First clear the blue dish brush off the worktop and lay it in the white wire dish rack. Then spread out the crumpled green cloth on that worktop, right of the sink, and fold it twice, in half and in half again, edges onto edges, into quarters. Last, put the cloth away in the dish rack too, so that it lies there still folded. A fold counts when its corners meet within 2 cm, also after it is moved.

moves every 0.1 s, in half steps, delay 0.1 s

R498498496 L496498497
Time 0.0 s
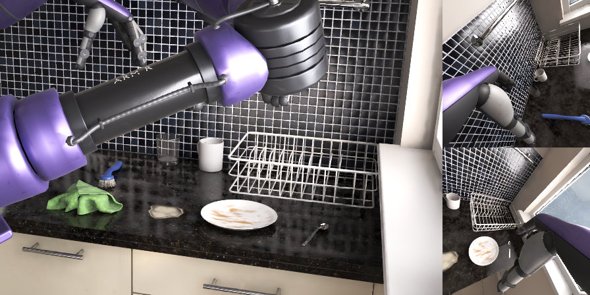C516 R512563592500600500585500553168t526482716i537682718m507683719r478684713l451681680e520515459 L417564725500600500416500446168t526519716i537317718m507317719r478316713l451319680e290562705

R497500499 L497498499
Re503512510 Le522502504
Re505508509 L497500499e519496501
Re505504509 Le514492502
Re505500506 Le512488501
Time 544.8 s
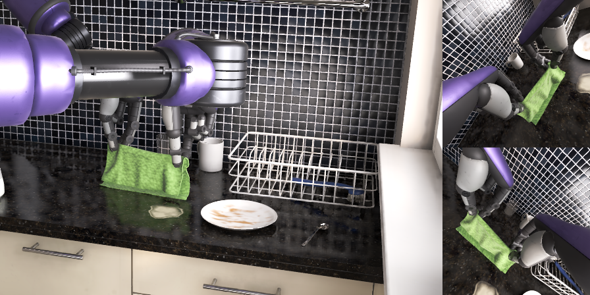C516 R475621665498600497517503598000t526566718i542590720m511590720r482575598l461573589e496535514 L429618686496600493429492431000t527432718i542407720m511408720r482425598l461427589e306471691

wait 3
L496498500
L496496500
R497490495 L495488496
R498482492 L495480491
R499482489 L495482482500500500500
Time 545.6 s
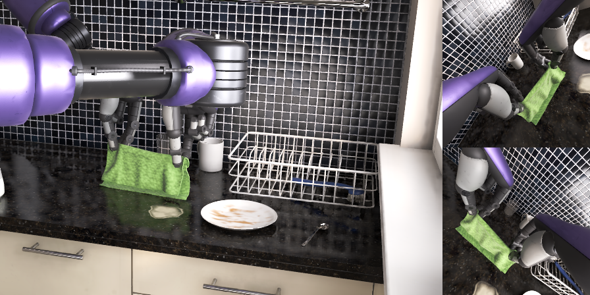C516 R475621665498600497517503598000t526566718i542590720m511590720r482575598l461573589e497534513 L429617685496600492429492430000t527432718i542407720m511408720r482425598l461427589e305470690

R500492487498500501500 L494492476
R502500486 L494502476
R504504487496500502500 L495506478
R503510492 L495514487
R501516497 L495520496
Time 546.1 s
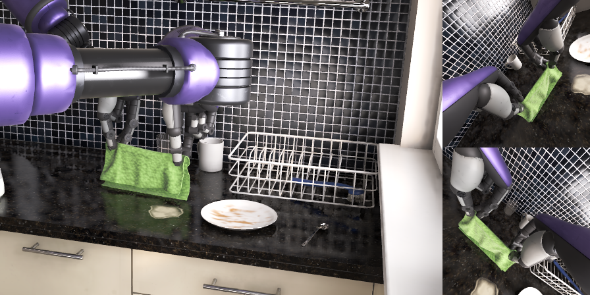C516 R476620662497600496517504598000t526566718i542590720m511590720r482575598l461573589e498534512 L429616680497600493429492430000t527432718i542407720m511408720r482425598l461427589e307470690

R502520504 L498524505
R503518505499500498500 L501520511
R501510502 L502510508
R499502498
L495498498
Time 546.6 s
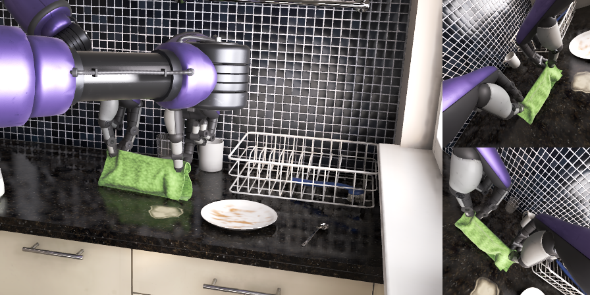C516 R476624663497600495517505598000t526566718i542590720m511590720r482575598l461573589e497536513 L429622681496600492429492431000t527432718i542407720m511408720r482425598l461427589e309472691

hold
hold
hold
hold
hold
R499510503 L499510507
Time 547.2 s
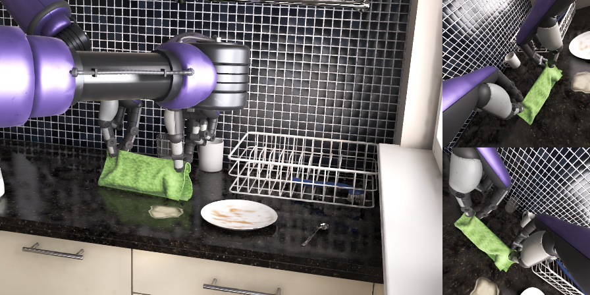C516 R477624663498600496517505598000t526566718i542590720m511590720r482575598l461573589e497536513 L429622681496600492429492430000t527432718i542407720m511408720r482425598l461427589e309473692

R504520507 L503524514
R506528511 L505532518
R506526511502500499500 L506530520
R505522509 L504528516501500497500
R504522507504500498500 L504526516503500496500
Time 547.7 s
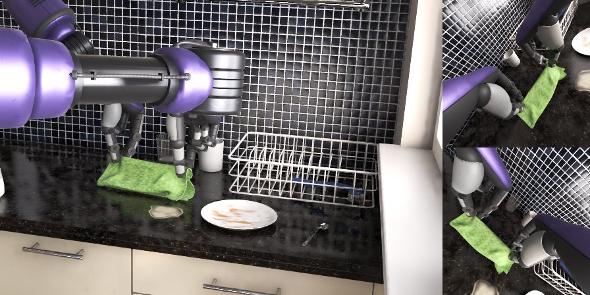C516 R478630666497600495517505598000t526566718i542590720m511590720r482575598l461573589e494540516 L431629685495600492428491431000t527432718i542407720m511408720r482425598l461427589e313477694

R505524509505500497500 L505528518504498495500
R505524509 L505530518e545526508
R505520509504500498500 L503530514504500498500
R502516508504500498500 L502524512504500498500
R499510503 L498514510
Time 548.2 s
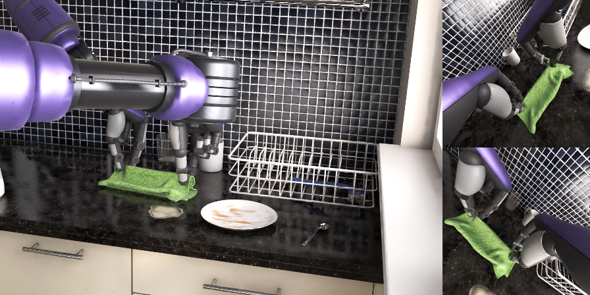C516 R480637669498600498517503599000t526566718i542590720m511590720r482575598l461573589e492544517 L433637689497600494428494430000t527432718i542407720m511408720r482425598l461427589e318483696

L496504505
hold
hold
hold
hold
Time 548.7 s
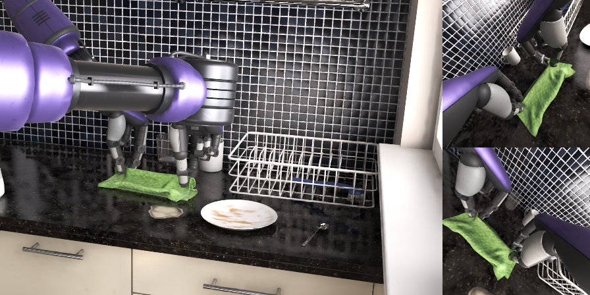C516 R480638670499600498517502599000t526566718i542590720m511590720r482575598l461573589e492545517 L434638690498600495429495430000t527432718i542407720m511408720r482425598l461427589e317484696

R501498502502500499500 L500498504502500499500
R503496505 L503496510
R505496509 L505498513
R505498509502500499500 L503498514502500499500
R505498509 L503498514
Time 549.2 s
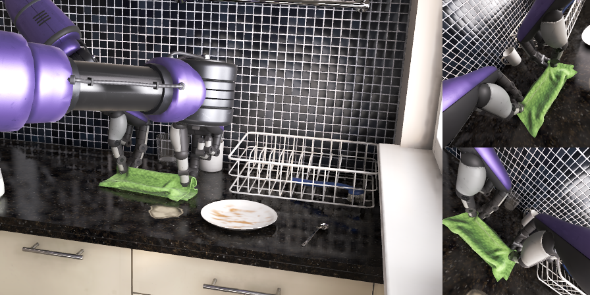C516 R481638672499600499517501599000t526566718i542590720m511590720r482575598l461573589e491545518 L435638692498600496429496430000t527432718i542407720m511408720r482425598l461427589e318484696

R504496507 L503498510i497514495
L501498506
hold
Lm499512494
R498496496501500497500
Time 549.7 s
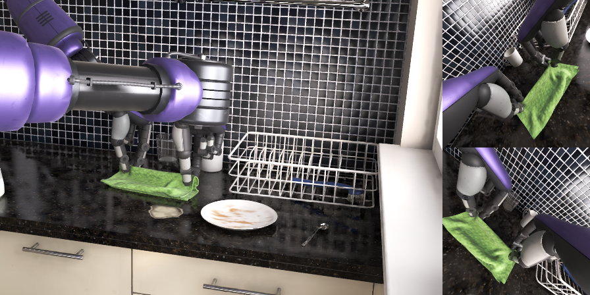C516 R482638673499600500517501599000t526566718i542590720m511590720r482575598l461573589e490545519 L436638694498600496429496430000t527432718i542408720m511408720r482425598l461427589e318484696

hold
hold
hold
Rt502518494i498495497m500494495r500499503l501499503 Lt501484494i498507497m499506496r500501503l501501503
Rt501503498i499507500m500507498r500499507l502497509 Lt500499498i499493500m500495498r500502507l502503508
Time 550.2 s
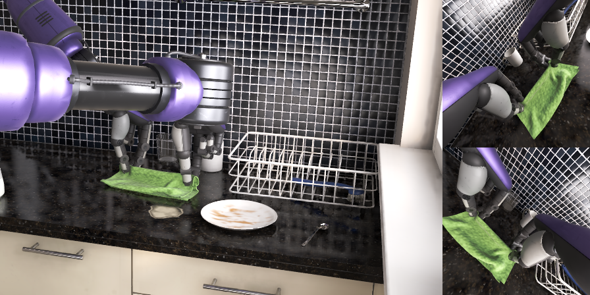C516 R482638673500600500517500599000t526566718i542590720m511590720r482575598l461573589e490545519 L436638694499600496429497430000t527432718i542408720m511408720r482425598l461427589e318484696

Rt500493499i500514500m500515499r501494512l501498509 Lt499509499i499487499m500487499r501506512l502506511
Rt500490500i500514500m500515500r500497513l501497511 Lt499511500i499488499m500487500r500504513l501503511
Rt500489501i500512500m500511501 Lt499512501i500490499m500490501r500502509
Rt500496501i500504500m500503500r500500504l501498505 Lt500504501i500496500m500497501r500499505l501500503
Rr500500502l501500502 Li500499500r500500503l501500502
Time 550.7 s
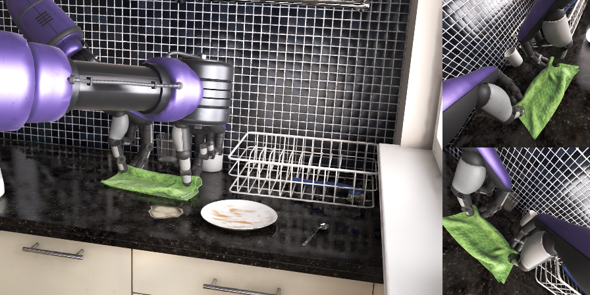C516 R482638673500600500517500599024t526557718i541608719m511607719r483571614l462568603e490545519 L436638694499600496429497430024t526443717i541393719m511393719r483430614l462431603e318484696

Ri500498500 Lm500501500
Lt500499500
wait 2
R500496504502500499500 L501496506502500499500
R505494513504500498500 L506496515504500498500
R507496517504500498500 L507496521504500498500
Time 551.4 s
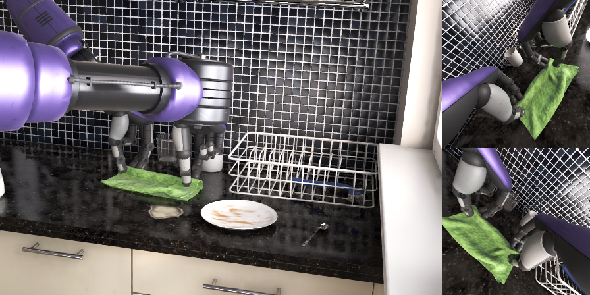C516 R483638674501600501517499599023t526557718i541606719m511607719r483570615l463568604e489545520 L437637695499600497429498430023t526442718i541393719m511393719r483430616l463432604e318484696

R506494515504500498500 L506496520504500498500
R505486513505500497500 L506488515505500497500
R504476512507500496500 L504478512505500497500
R501464506509502495500 L503466510507500496500
R500456504509502495500 L499458507507500496500
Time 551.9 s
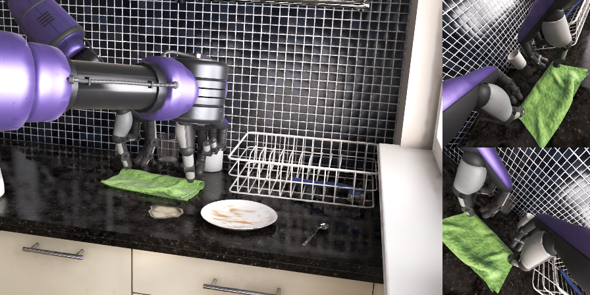C516 R485634679502600504517496599023t526557718i541606719m511607719r483570615l463568604e488543521 L439634701501600501429502430023t526442718i541393719m511393719r483430616l463432604e317484696

R499458503507500496500 L500458504507500496500
R500466500505498497500 L500466504506500499500
R500482500 L499484503
hold
R496500497 L497500499500500500500
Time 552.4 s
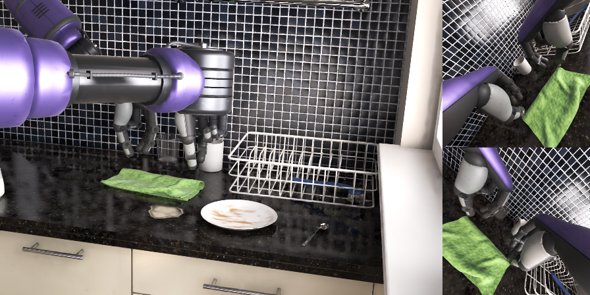C516 R486626681505599509516490598023t526557718i541606719m511607719r483570615l463568604e491540519 L440626702503600506429506430023t526442718i541393719m511393719r483430616l463432604e314481695

hold
hold
L496498497
hold
hold
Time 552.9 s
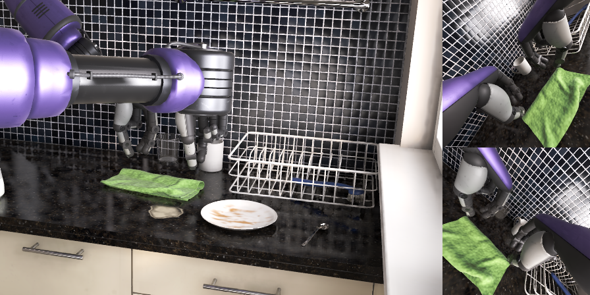C516 R486627681505599509516490598023t526557718i541606719m511607719r483570615l463568604e491540519 L440627702503600506429507430023t526442718i541393719m511393719r483430616l463432604e314481695

L495500498
hold
hold
hold
R497494486500502500500 L499496498500506500500t500509500i500492501m500491500
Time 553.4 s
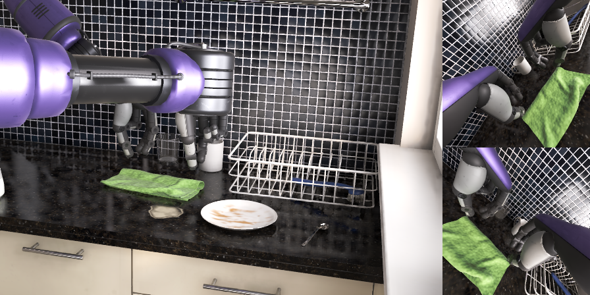C516 R486627681505599509516490598023t526557718i541606719m511607719r483570615l463568604e491540519 L440627702503600506429507430023t526442718i541393719m511393719r483430616l463432604e314481695

R495490473501502502500 L501492497498516501500
R495484460501502502500 L500490496497524504500i500493500m500493500
R496484453499504503500 L502486495497528504500
R495482448497504504500 L503486494496532502500e532468483
R495484444496502505500 L505486493496534502500e545460479
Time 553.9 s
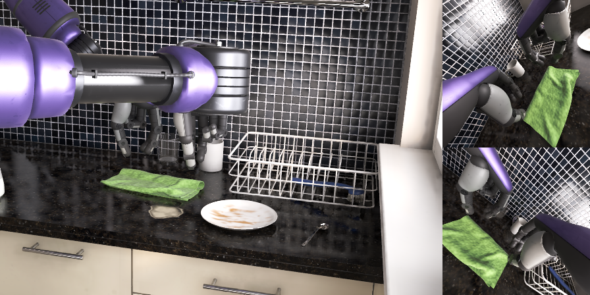C516 R485623671504599511520488597023t526557718i541606719m511607719r483570615l463568604e500538510 L441625701501600503414502449040t526451718i541385719m511385719r483430616l463432604e312476693

R495486439496502505500 L510486488496534502500e566458475
R496492437496504505500 L515486481496534502500e576458474
R495498435496504502500e524516465 L521490475498532501500e585466473
R495504435498504501500 L525492471500532500500
R494508440498504501500 L525496471502528499500
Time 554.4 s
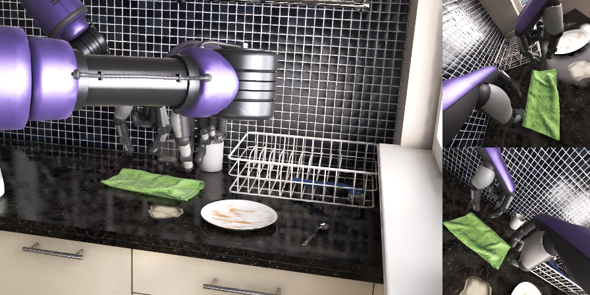C516 R484621655504599514525486596023t526557718i541606719m511607719r483570615l463568604e510538495 L446624695499600499402499480040t526451718i541385719m511385719r483430616l463432604e325463685

R496508445 L527494470501522497500
R496506453496502502500 L522498473502520499500e591490471
R495506464 L516500478502516499500e569504484
R495506473496502500500 L512500480500514500500e555514494
R495504478 L511500483500510500500e544520502
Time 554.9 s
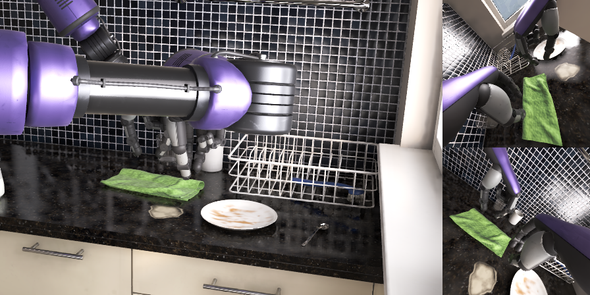C516 R484622644504599516528484595023t526557718i541606719m511606719r483570615l463568604e515540486 L452623689500600500400500499040t526451718i541385719m511385719r483430616l463432604e337458679

R496504479497500499500 L507500487500508500500
R496502479500500500500 L508498489499508498500
R495504478500502500500 L511498487499508498500
R497504477 L515498485501510497500e532530510
R496504462500502500500 L530504471501518497500e541544514
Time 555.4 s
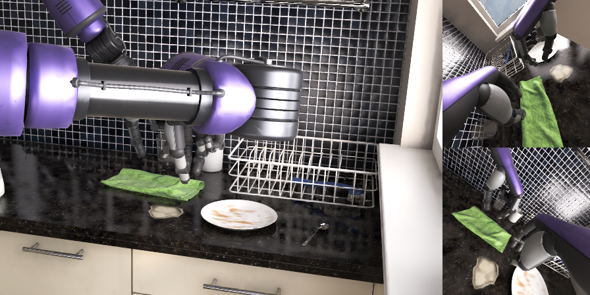C516 R483623639505599516529483594023t526557718i541606719m511606719r483570615l463568604e517541482 L456623685500600500400500508040t526451718i541385719m511385719r483430616l463432604e340460680

R495506446 L548512457499526498500e557558518
R492508441500502500500 L566522445500526500500e568578523
R495508448 L577528444501524497500e567590528
R491506457 L574532448500520496500e561600531
R492504463 L566528454499516494500e546602532
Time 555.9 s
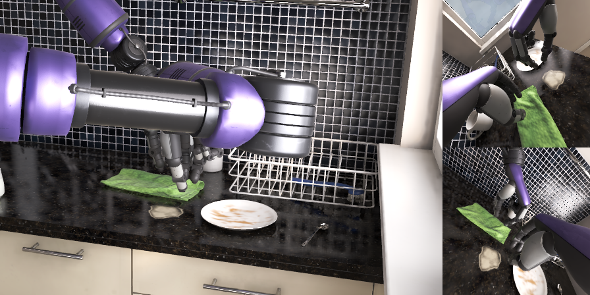C516 R482624626506598519531480593023t526557718i541606719m511606719r483570615l463568604e521544470 L473630672497600500405497532040t526451718i541385719m511385719r483430616l463432604e353473683

R493506470 L549518465499512494500e530596532
R493504479 L534510473498508492500e518580527
R496500488 L518502486e509560522
Le503546519
R497498499 L499496498499498494500
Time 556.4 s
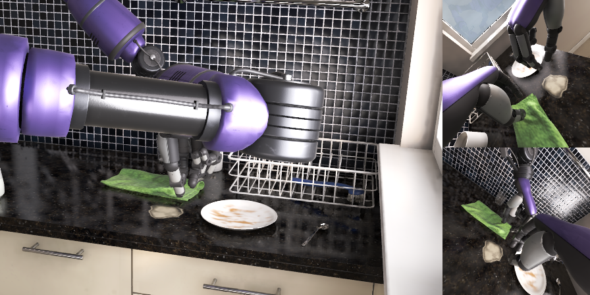C516 R482625621506598518530482593023t526557718i541606719m511606719r483570615l463568604e522544467 L482634667499600500408499538040t526451718i541385719m511385719r483430616l463432604e357482686

L496498497
hold
hold
L499496498
L501494497
hold
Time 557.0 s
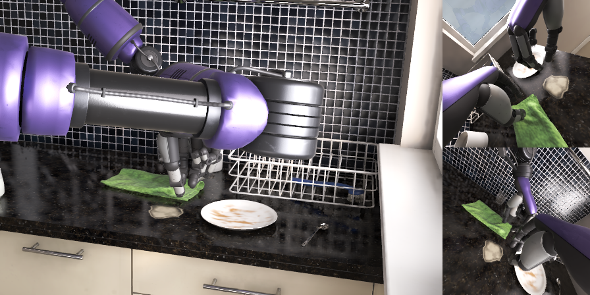C516 R482625621505598517530482594023t526557718i541606719m511606719r483570615l463568604e522544468 L482634667500600500407500538040t526451718i541385719m511385719r483430616l463432604e356483686

hold
hold
L500516496502500504500e525552509
L503532494504500507500e531566511
L503538496504500507500e534568509
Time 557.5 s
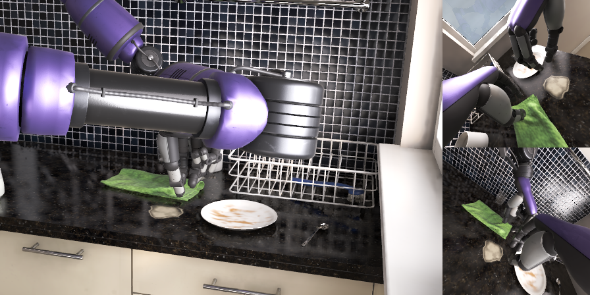C516 R481625621505598517530482594023t526557718i541606719m511606719r483570615l463568604e522544467 L482636666498600501408498538040t526451718i541385719m511385719r483430616l463432604e358487687

L504526498502500504500e525560509
L498516496e520550508
L494514497e517544507
Le514538506
L497502499
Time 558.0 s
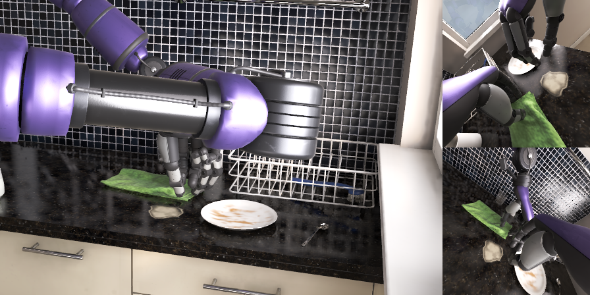C516 R482625621506598517530482594023t526557718i541606719m511606719r483570615l463568604e522544467 L482642666495600502408495538040t526451718i541385719m511385719r483430616l463432604e360492688

hold
hold
Lt500495500i500503500m500504500
L496502500t500494500i500504500
L494502501i500504500m500505500
L493502499t500495500i500504500m500504500
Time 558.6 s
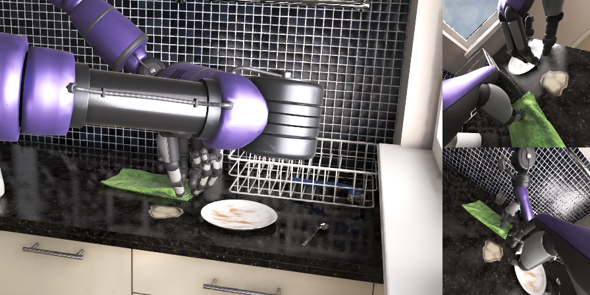C516 R482625621505598517530482594023t526557718i541606719m511606719r483570615l463568604e522544468 L482642667495600502408495538033t526448718i541388719m511389719r483430616l463432604e359492688

L493502499t500495500i500504500m500504500
L493502499t500495500i500504500m500504500
L493502499t500495499i500504500m500504500
L491502500499500498500t500494499i500504500m500504500
Li500505500m500504500
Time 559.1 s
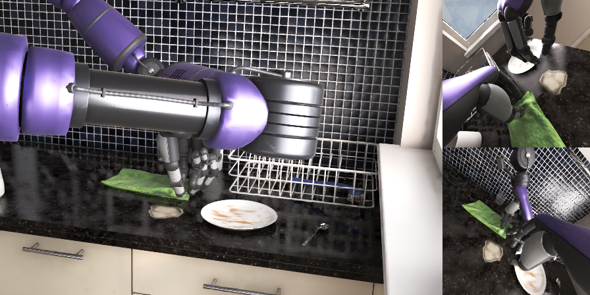C516 R482625621505598517530482594023t526557718i541606719m511606719r483570615l463568604e522544468 L481642667495600502408495538021t526442718i541394719m511395719r483430616l463432604e358491689

L494502501499500498500t500496500i500505500m500504500
Lt500496500i500505500m500504500
L496502497i500505500m500505500
Lt500496500i500505500m500505500
Lt500495500i500505500m500505500
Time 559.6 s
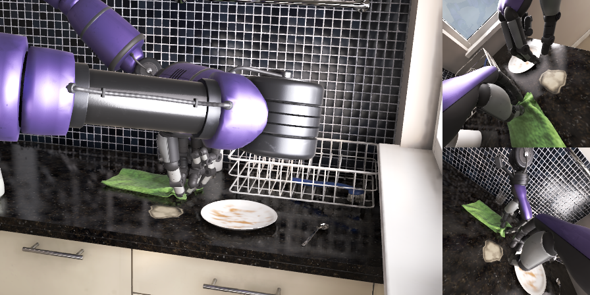C516 R482625621505598517530482594023t526557718i541606719m511606719r483570615l463568604e522544467 L480642667496600501408496538011t526438718i541401720m511401719r483430616l463432604e357492689

Lt500499500i500506500m500505500
Li500506500m500505500
Li500507499m500506499
Li500507499m500506499
Lm500506499
